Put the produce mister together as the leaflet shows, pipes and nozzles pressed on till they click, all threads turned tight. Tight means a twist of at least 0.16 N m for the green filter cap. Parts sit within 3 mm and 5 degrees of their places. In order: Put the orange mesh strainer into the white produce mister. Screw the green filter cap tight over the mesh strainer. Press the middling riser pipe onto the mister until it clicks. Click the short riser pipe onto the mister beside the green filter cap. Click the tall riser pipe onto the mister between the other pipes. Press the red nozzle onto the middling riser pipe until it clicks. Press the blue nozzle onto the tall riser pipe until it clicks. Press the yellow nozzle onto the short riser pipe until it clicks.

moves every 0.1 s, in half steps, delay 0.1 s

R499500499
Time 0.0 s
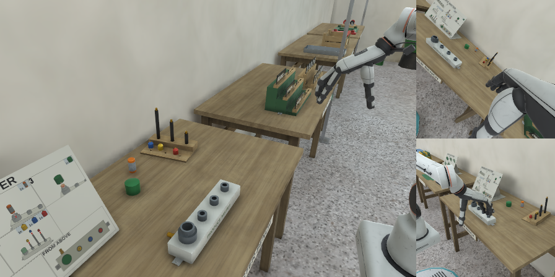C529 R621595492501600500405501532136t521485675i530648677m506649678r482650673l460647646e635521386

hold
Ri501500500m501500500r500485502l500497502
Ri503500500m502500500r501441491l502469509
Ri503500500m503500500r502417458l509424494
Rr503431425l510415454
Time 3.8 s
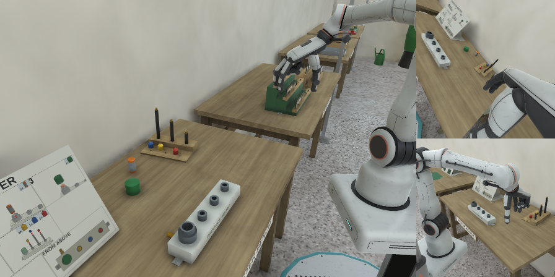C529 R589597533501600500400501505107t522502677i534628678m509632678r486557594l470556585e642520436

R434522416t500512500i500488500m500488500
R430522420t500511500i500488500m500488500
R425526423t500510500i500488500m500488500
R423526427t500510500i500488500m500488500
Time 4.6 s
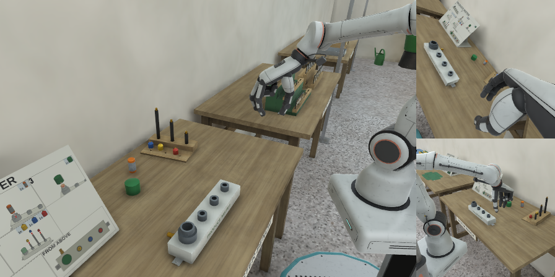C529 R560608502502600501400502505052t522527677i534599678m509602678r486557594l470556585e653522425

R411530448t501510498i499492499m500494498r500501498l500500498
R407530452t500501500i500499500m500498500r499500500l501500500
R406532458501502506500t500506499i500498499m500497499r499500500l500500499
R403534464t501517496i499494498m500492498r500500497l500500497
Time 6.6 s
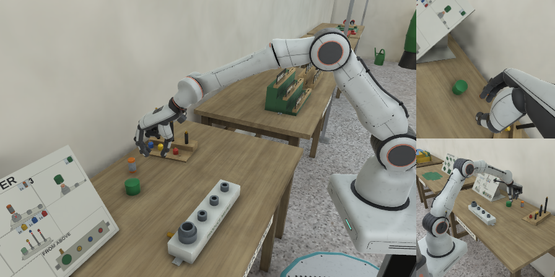C529 R454642486496600509401495513039t521536676i534596678m509597678r486557594l470556585e581545456

R413530546
R428526544
R442524539
R461522528
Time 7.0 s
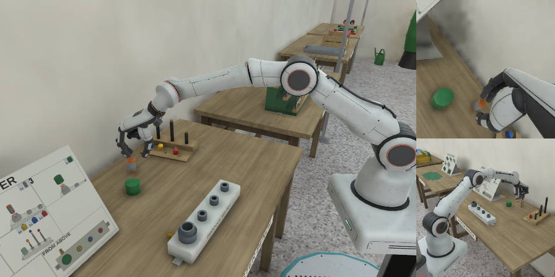C529 R432649495496599510401494514039t521536676i534596678m509597678r486557594l470556585e566565461

R481520518
R494512510
hold
hold
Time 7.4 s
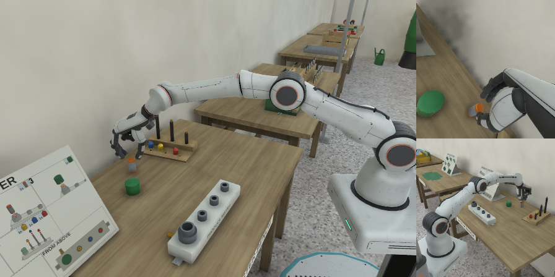C529 R427654499495599510401493514039t521536676i534596678m509597678r486557594l470556585e562575464

hold
hold
hold
R503496501
hold
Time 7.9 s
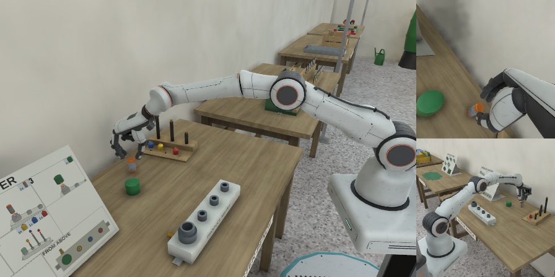C529 R426654499494599511401492514039t521536676i534596678m509597678r486557594l470556585e562575464

hold
hold
R503502498
R502506496
R502512496
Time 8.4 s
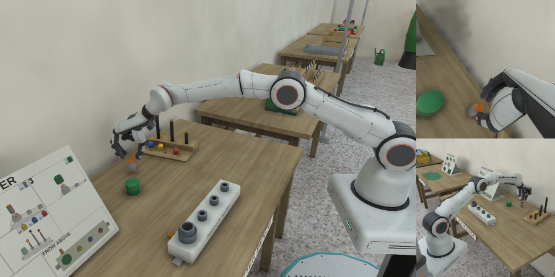C529 R427654499494599511401492514039t521536676i534596678m509597678r486557594l470556585e562575464

R502518499
R503520501
R503518501t500503500i500499500m500497500
R502512499t500505500i500496500m500495500
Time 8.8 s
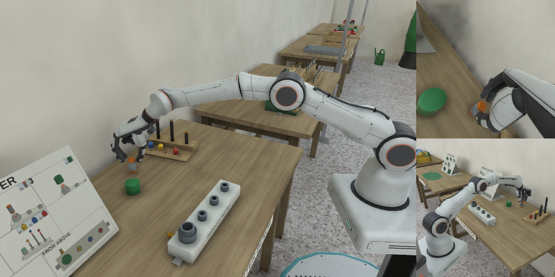C529 R427658499494599511401493514039t521536676i534596678m509597678r486557594l470556585e561576464

R502506499t500505500m500495500
Rt500504500i500496500m500495500
Rt500504500i500496500m500495500
Ri500496500m500495500
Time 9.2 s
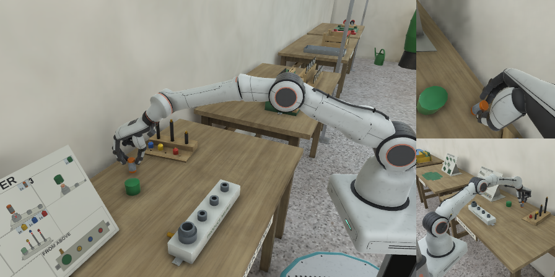C529 R427660499494599511401492514028t521542676i534592678m509591678r486557594l470556585e561576464

Rt500504500i500496500m500495500
Rt500504500i500496500m500495500
Rt500499500i500496500m500500499
R503496498t500504499i500499500m500498499l500500499
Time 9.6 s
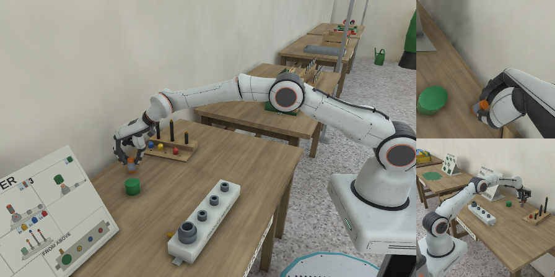C529 R427659499494599511401492514021t521544677i534588678m509586679r486557594l470556585e561576464

R503484498t501510497i499498499m500495498r500501496l501500496
R506468494t501512497i499498499r500500496
R516452477i499496498m500495498r500500496l501501496
R531446454m500494498r500500496l501501496
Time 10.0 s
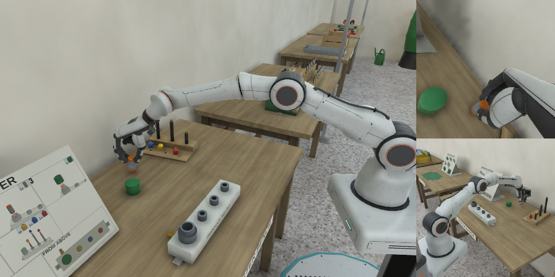C529 R427657499494599511401492514020t522545676i533587678m509586678r486557591l470556582e562574463

R542450434t500511497i499495498r500500496
R550460422502500499500t501513497i499494499m500493497r500501496l501501497
R555466415t501514496m500492497r500501496l500501497
R555470412t501515496i499493498r500501496l500501497
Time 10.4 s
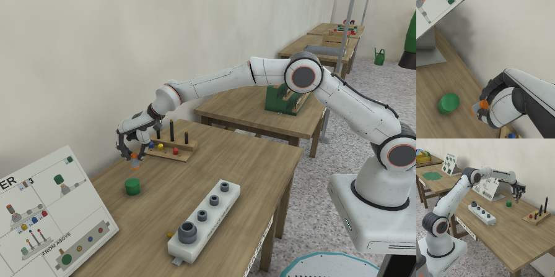C529 R435647486493599511401491514019t522546676i533587677m509586678r486557586l470557578e570557457

R555474412r499501496l500501497
R556476414l500501497
R556478414i499494498r499502498
R555478412
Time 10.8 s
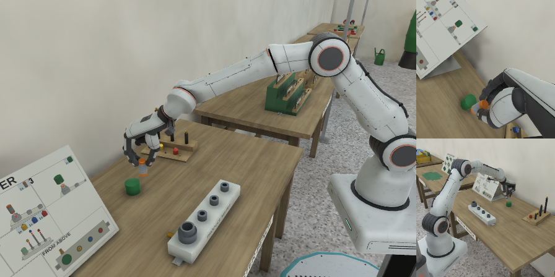C529 R447641467493599511401491514019t522546676i534586678m509585678r486558581l469558574e581543448

R555480412
R555482412r500502499l500501500
R557484411
R557484411
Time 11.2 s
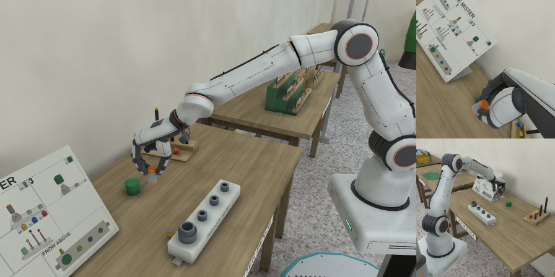C529 R457637450493599511401491514019t522546676i534587678m509585678r486560580l469559573e592535441

R557484411
R557484411
R555486412
R555488412
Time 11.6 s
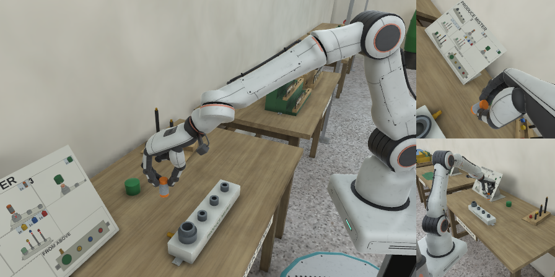C529 R470634429493599511401491514019t522546676i534587678m509585678r486561580l469560572e602529435

R554490415
R550490420
R545496430
R538502446
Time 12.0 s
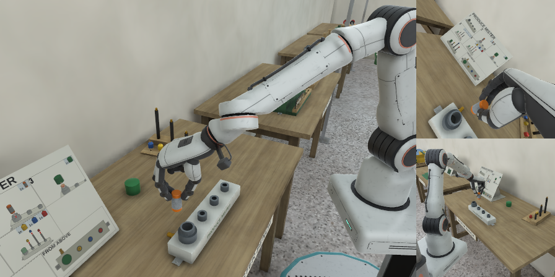C529 R481631410493599511401491514019t522546676i534587678m509585678r486561580l469560572e609526431

R524510465
R512516484
hold
R501504502
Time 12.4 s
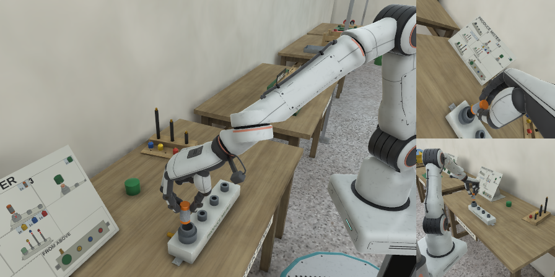C529 R487634402493599511401492514019t522546676i534587678m509585678r486561580l469560572e611526429

hold
hold
R506504503
R510510506
